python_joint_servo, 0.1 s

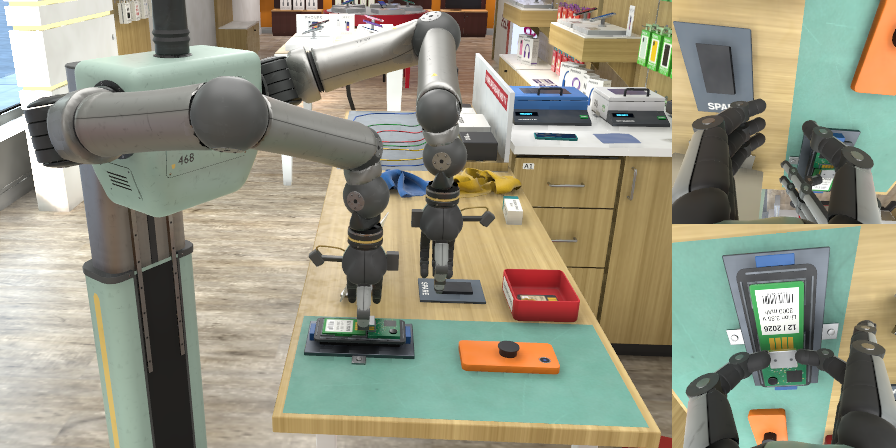R joints 103 0 -111 97 -68 10 62, 446 59 42, 0 0 -100, -57 82 0, 25, tips 0 -23 130, 23 86 142, 0 19 131, -23 86 142. L joints 114 39 -122 111 -69 12 -77, 502 216 83, 0 0 -100, 57 -82 0, 42, tips 0 31 145, 23 -29 147, 0 -29 147, -23 -30 147. Torso joints 770. Base. Camera 1077 -820 651, -58 73 -37, 79 62 0
right.servo_j([1.796, 0.000, -1.932, 1.701, -1.188, 0.176, 1.082])
right.gripper.move(0.025)
right.move_thumb(0.000, -0.023, 0.130)
right.move_index(0.023, 0.086, 0.142)
right.move_middle(0.000, 0.019, 0.131)
right.move_ring(-0.023, 0.086, 0.142)
left.servo_j([1.994, 0.682, -2.125, 1.932, -1.197, 0.202, -1.337])
left.gripper.move(0.042)
left.move_thumb(0.000, 0.031, 0.145)
left.move_index(0.023, -0.029, 0.147)
left.move_middle(0.000, -0.029, 0.147)
left.move_ring(-0.023, -0.030, 0.147)
torso.move(0.770)
base.move(0.000, 0.000, 0.000)

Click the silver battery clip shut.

right.servo_j([1.795, -0.001, -1.933, 1.699, -1.187, 0.177, 1.079])
right.gripper.move(0.010)
right.move_thumb(0.000, -0.019, 0.128)
right.move_index(0.023, 0.090, 0.138)
right.move_middle(0.000, 0.012, 0.128)
right.move_ring(-0.023, 0.090, 0.138)
left.servo_j([1.994, 0.683, -2.125, 1.931, -1.197, 0.202, -1.338])
left.gripper.move(0.043)
left.move_index(0.023, -0.031, 0.147)
left.move_middle(0.000, -0.030, 0.147)
left.move_ring(-0.023, -0.031, 0.147)
